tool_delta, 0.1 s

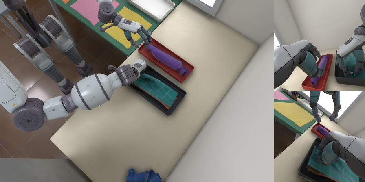R 6 1013 480, 1 100 3, 60 -3 80, 17, tips 21 39 153, 30 77 155, 6 77 154. L 28 912 614, 46 81 -38, -83 54 14, 44, tips 22 -26 153, 30 -90 155, 6 -91 154. Base. Camera 1047, 0 94 34, 100 0 0

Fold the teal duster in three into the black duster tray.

R500497500500500500504t500497500i500503500m500503500 Lt500500500i500500500m500500500 B500500500
